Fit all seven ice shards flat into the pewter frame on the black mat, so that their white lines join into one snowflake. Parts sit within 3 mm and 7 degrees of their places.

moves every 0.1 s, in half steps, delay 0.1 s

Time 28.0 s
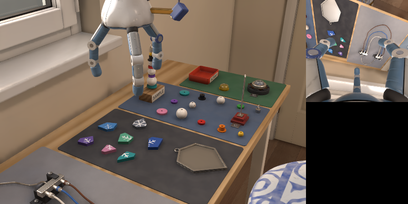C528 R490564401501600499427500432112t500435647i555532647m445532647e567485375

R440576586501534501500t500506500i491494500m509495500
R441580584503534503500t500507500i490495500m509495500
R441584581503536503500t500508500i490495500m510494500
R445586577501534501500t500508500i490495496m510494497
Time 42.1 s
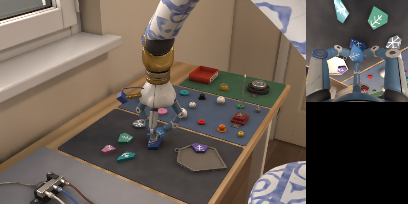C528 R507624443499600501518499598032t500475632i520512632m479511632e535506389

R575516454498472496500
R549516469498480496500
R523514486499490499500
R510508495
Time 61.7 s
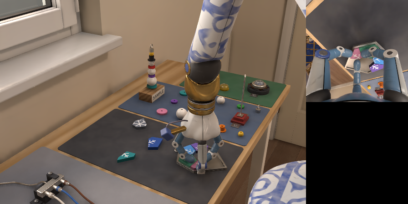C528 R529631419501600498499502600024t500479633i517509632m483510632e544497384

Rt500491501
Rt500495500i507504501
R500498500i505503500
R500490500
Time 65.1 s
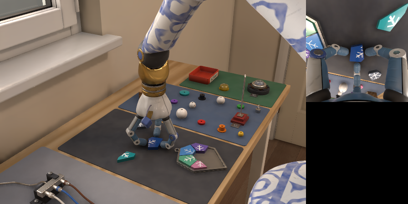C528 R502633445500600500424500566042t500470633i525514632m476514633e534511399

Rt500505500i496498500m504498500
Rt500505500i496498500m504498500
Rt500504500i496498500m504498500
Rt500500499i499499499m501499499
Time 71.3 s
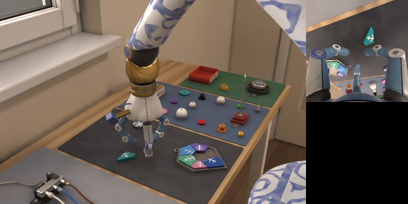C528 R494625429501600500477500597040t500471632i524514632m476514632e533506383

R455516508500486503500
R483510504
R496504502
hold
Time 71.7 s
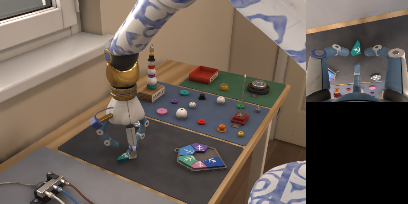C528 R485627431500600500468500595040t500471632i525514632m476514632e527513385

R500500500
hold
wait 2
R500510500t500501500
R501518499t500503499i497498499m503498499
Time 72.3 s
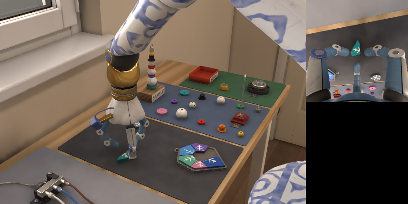C528 R485628431500600500468500595040t500471632i525514632m476514632e527513385

R501520499t500503500i498499500m502499500
R500518500t500501500
R500514500t500503499i496498498m504498498
R500508500t500499500i499500500m500499500
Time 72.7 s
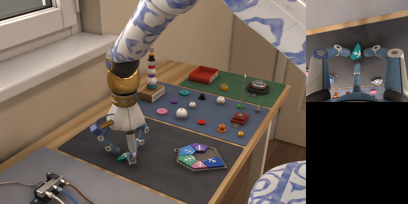C528 R485632431500600500468500595036t500474632i523513632m478513632e526515386

Rt500502500i497498499m503498499
R501500501t500500501i500500501m499500501
Rt500501500i499499500m502499500
Ri501501501m499501501
Rt500502500i499499501m502499501
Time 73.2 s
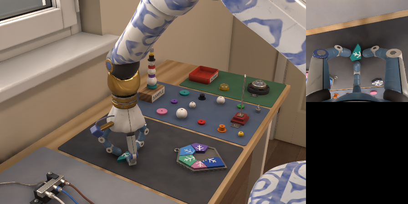C528 R485633431500600500468500595032t500476632i521512632m480512632e526515386

Rt500505501i497498501m504498501
hold
Rt500504500i496498500m504497500
Rt500504500i496498500m505497500
Rt500504500i496498500m505497500
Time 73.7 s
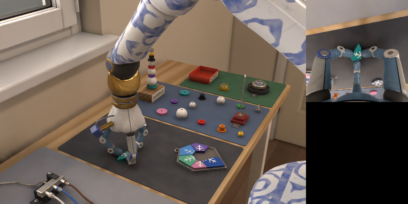C528 R485633431500600500468500595023t500480633i517510633m484509633e526515386

Rt500499499i499500499m501499499
Rt500501498i496498497m504498497
Rt500503496i494496495m507496494
Rt500505497i493495496
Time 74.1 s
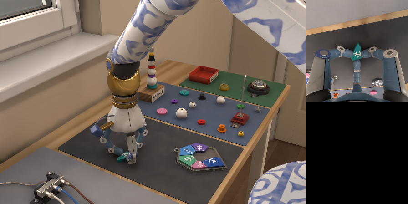C528 R485632431500600500468500595021t500480632i516510632m485509633e526515386

R500498500
R500490500i494495496
R503478500500498500500t500504498i496496497m504496497
R513468501500490500500i497496497
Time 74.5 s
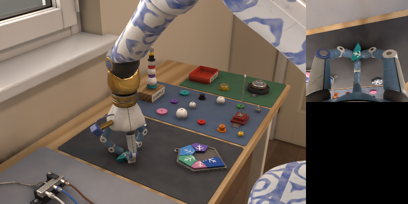C528 R485631431500600500468500595020t500480632i515510632m486509632e526515386

R531464501500476500500m503497497
R562470502500452500500
R591480503500430497500i497495497m504496497
R606490504500416497500t500505497i496495496e562452520
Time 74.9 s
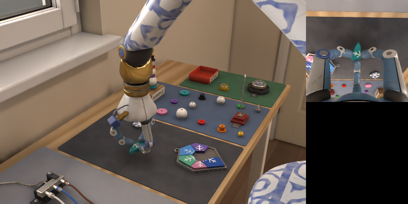C528 R495625431499600500445499584020t500480632i515510632m486509632e533508387

R614498505499412499500i495494496m505495497e565456526
R615500503499412499500t500506497
R615500503499412499500
R612506503499414499500t500506497i496494497
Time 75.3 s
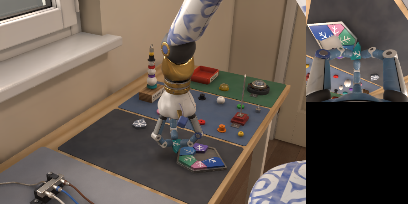C528 R518624432499600500406499535020t500479633i515509632m486508632e547498392

R601514504500422497500
R572518503500442497500
R543516500499466499500
R518510500500484500500
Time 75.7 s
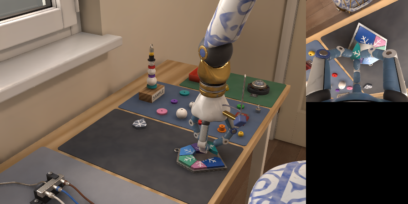C528 R537627432500600500401500486020t500479633i515508632m486508632e559494398

R507506501
Rt500505497i499496498m501498499
R500500500
hold
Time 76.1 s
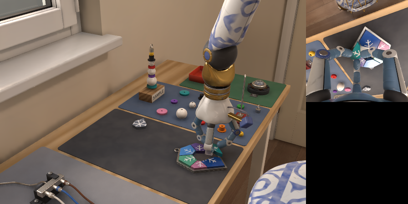C528 R538628432500600500402500482020t500479633i515508632m486508632e560494400

Rt500506496
hold
hold
R494502500504500490500
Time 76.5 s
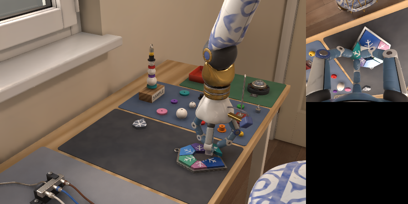C528 R538628432500600500402500482020t500479633i516508632m486508632e560494400

R490502502506500481500
R489502501507500483500
R496502502505500491500i498497498m501497499
R500504500501500496500
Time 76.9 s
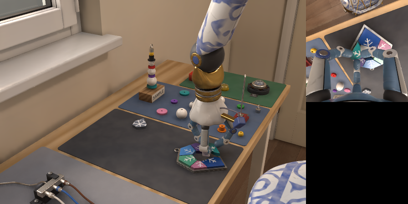C528 R537629433509599504402510482020t500480633i516508632m486508632e553496396

R500508500
R499510501
R500508500
R500504500
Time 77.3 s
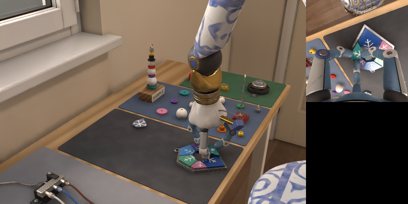C528 R537630433511599504402511482021t500480633i516509632m485508633e551497396

R501502501
hold
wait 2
Rt500503498i499498499m501499499
Rt500499500i500499500m501500500
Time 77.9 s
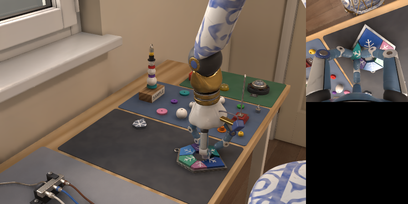C528 R537631433511599504402511482021t500480633i516509632m485508633e551497397

Ri501501500m499501500
Rt500498500i502501500m498501500
Rt500497500i503502500m497502500
Rt500497500i503502500m496502500
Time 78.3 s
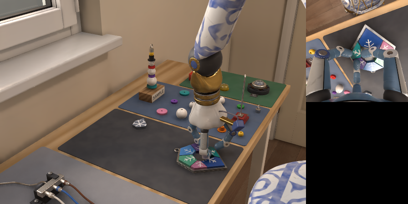C528 R537631433511599504402511482023t500478633i517509632m485508632e551497397

Rt500492500i507505500m489506500
Rt500492500i508505500m486508500
Rt500494500m487509500
Rm490507501
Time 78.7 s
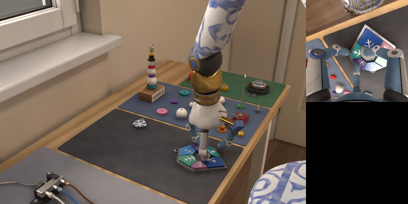C528 R537631433511599504402511482041t500470633i524514632m475514631e551497397

R500494500
R500484500
R493474505m501499501
R482466514500500503500m505497500
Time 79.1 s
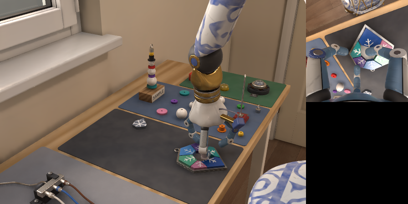C528 R537629433511599504402511482050t500469633i526515632m468519632e552497396

R461472529500498503500
R434486551497496503500
R413498568496496504500m502499500
R405502574496496507500
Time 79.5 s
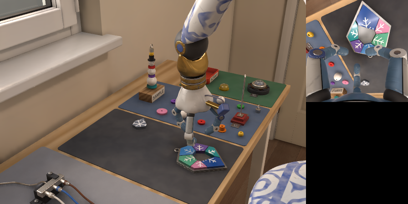C528 R526624441509600503402509480046t500469633i526515632m472516633e551497397

R404500575498496509500
R403500577499496507500
R405504574499496507500e460562542
R407510572499494510500e460570542
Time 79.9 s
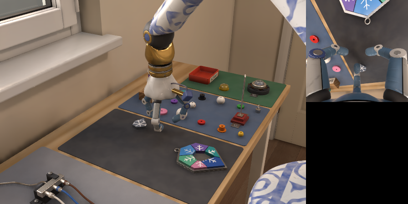C528 R506624457505600501403505477046t500469633i526515632m473516633e544508407

R423514560e468564539
R449518540500498506500e480548528
R474514520
hold
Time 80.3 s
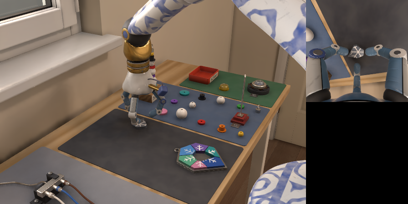C528 R492627467501600499403501475046t500469633i526515632m473516633e537521415

R499502501
hold
hold
hold
R500510500
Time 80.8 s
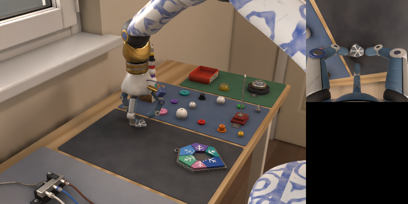C528 R491628468500600500403500475046t500469633i526515632m473516633e536522415

R499520499
R499522499
R500516500
R500512500
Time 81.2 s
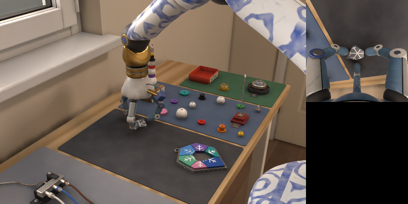C528 R491631468500600500403500475046t500469633i526515632m473516633e535524416

R500508500
hold
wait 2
Rt500503500i496498500m504497500
hold
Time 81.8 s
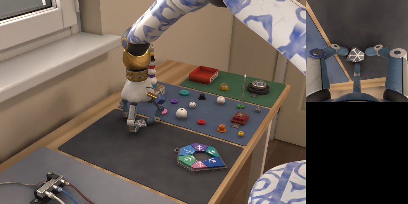C528 R491633468500600500403500475046t500469633i526515632m473516633e535525417

Rt500503500m504497500
Rt500505500i496498500m504498500
Rt500505500i496498500m504498500
Rt500505500i496498500m504498500
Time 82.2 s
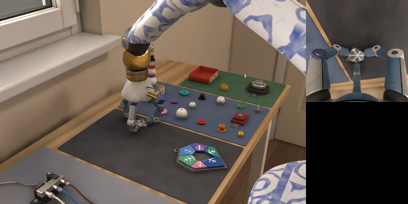C528 R491633468500600500403500475037t500473633i523513632m477513633e535525416

Rt500500499i498499499m502499499
Rt500502498i496497497m505497497
R500496500
R500486500
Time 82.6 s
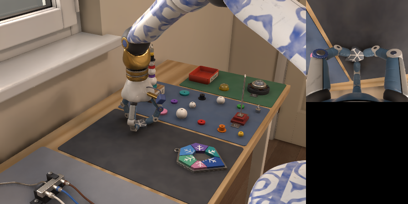C528 R491632468500600500403500475034t500474632i521512632m479512632e535525416

R507474495500504500500
R515464486500514500500t500503498i495498498
R533462465500534500500t500504498i495497497m505497497
R557470441500558500500i494497497m506497497
